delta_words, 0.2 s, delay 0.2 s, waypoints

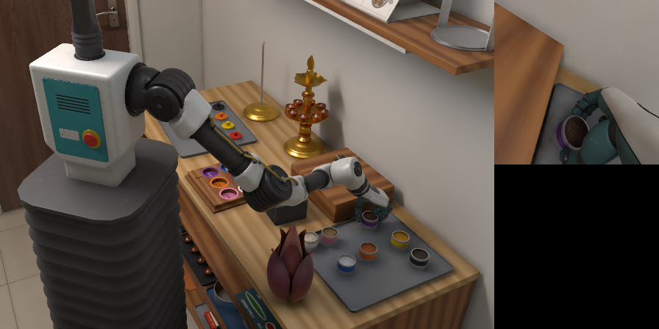R 396 1094 1350, 0 100 0, 98 0 22, 52, tips 15 13 125, 24 83 126, 6 78 126, -10 41 66, -22 39 60. Base. Camera 1924, 1 56 83, 100 -2 0

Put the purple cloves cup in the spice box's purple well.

R away 1 tipaway 0 close 7t500500499i500495499m500498499r500500500l501500499 B500500500
